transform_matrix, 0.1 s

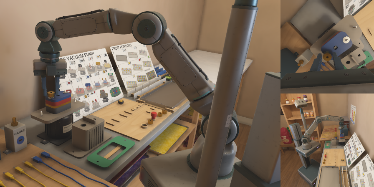R 455 470 200, 0 0 -100, -2 -100 0, 32. Base. Camera -482 594 563, 82 -44 -35, -44 -89 9
matrix: 1.000 -0.020 0.003 0.455 -0.020 -1.000 0.005 0.470 0.003 -0.005 -1.000 0.200; gripper: 0.032
base: 0.000 0.000 0.000

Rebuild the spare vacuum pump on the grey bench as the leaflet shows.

matrix: 0.888 0.460 0.001 0.455 0.460 -0.888 0.005 0.470 0.003 -0.004 -1.000 0.200
